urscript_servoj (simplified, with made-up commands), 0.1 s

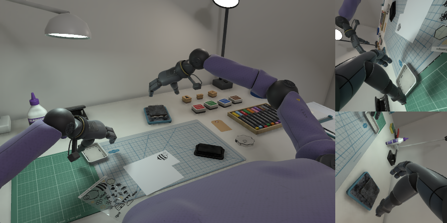R joints 132 30 -88 70 96 -53 -40, 799 -140 137, 54 -12 -83, 30 95 6, 83, tips 17 -12 104, 26 92 107, 7 92 107. L joints 119 52 -78 111 85 -53 -32, 667 164 66, 57 3 -82, -12 99 -5, 83, tips 17 11 104, 26 -92 107, 7 -92 107. Torso joints 37. Camera -45 285 535, 79 -41 -45, -46 -89 2
right: servoj([2.3111, 0.5152, -1.5443, 1.2269, 1.6820, -0.9298, -0.6972])
right: rq_move(0)
right: set_thumb([0.017, -0.012, 0.104])
right: set_index([0.026, 0.092, 0.107])
right: set_middle([0.007, 0.092, 0.107])
left: servoj([2.0751, 0.9140, -1.3608, 1.9352, 1.4895, -0.9222, -0.5523])
left: rq_move(0)
left: set_thumb([0.017, 0.011, 0.104])
left: set_index([0.026, -0.092, 0.107])
left: set_middle([0.007, -0.092, 0.107])
set_torso([0.037])

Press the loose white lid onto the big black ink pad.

left: servoj([2.0464, 0.9108, -1.3713, 1.9335, 1.4608, -0.9006, -0.5393])
